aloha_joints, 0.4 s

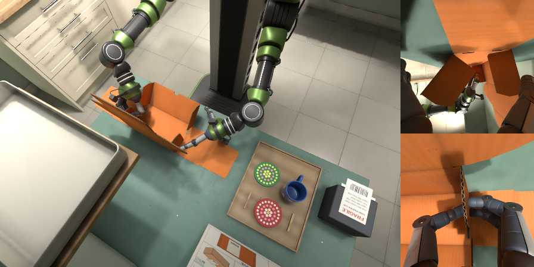R joints 0 1 88 46 -67 69, 573 -141 48, 49 4 -87, 1 -100 -4, 0, tips 0 -6 127, 12 8 129, -12 8 131. L joints 11 -3 77 80 -51 142, 503 101 44, 10 -83 -55, 98 0 18, 126, tips 0 102 128, 12 -102 128, -12 -102 129. Torso joints 718. Base. Camera 765 316 753, -33 -23 -91, -48 88 -5
[0.196, -0.053, 1.349, 1.392, -0.884, 2.486, 1.00, 0.000, 0.102, 0.128, 0.012, -0.102, 0.128, -0.012, -0.102, 0.129, -0.003, 0.013, 1.537, 0.810, -1.176, 1.203, 0.00, 0.000, -0.006, 0.127, 0.012, 0.008, 0.129, -0.012, 0.008, 0.131, 0.718, 0.000, 0.000, 0.000]

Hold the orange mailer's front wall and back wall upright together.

[0.137, -0.020, 1.290, 1.416, -0.789, 2.494, 1.00, 0.000, 0.103, 0.126, 0.012, -0.102, 0.128, -0.012, -0.102, 0.129, -0.003, 0.021, 1.513, 0.815, -1.179, 1.200, 0.00, 0.000, 0.007, 0.121, 0.012, -0.007, 0.121, -0.012, -0.012, 0.112, 0.717, 0.000, 0.000, 0.000]
